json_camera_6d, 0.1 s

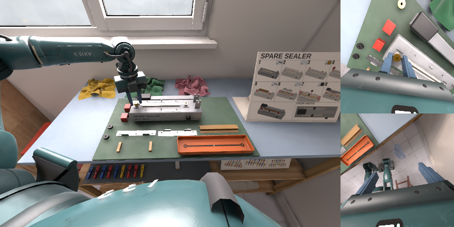R 419 19 169, -1 71 71, 95 22 -21, 110. L -152 -53 535, -1 71 71, 91 -29 30, 27. Base. Head 18 45. Camera 438, 0 -71 -71
{"right": {"position": [0.419, 0.019, 0.169], "rotation": [0.307, -0.672, 0.674, 0.952, 0.221, -0.213], "gripper": 0.110}, "left": {"position": [-0.152, -0.053, 0.535], "rotation": [-0.415, -0.646, 0.641, 0.910, -0.289, 0.298], "gripper": 0.027}, "base": [0.000, 0.000, 0.000], "head": [0.313, 0.784]}

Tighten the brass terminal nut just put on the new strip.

{"right": {"position": [0.419, 0.019, 0.169], "rotation": [0.307, -0.672, 0.674, 0.952, 0.221, -0.213], "gripper": 0.110}, "left": {"position": [-0.152, -0.053, 0.535], "rotation": [-0.772, -0.452, 0.447, 0.636, -0.541, 0.550], "gripper": 0.027}, "base": [0.000, 0.000, 0.000], "head": [0.312, 0.783]}
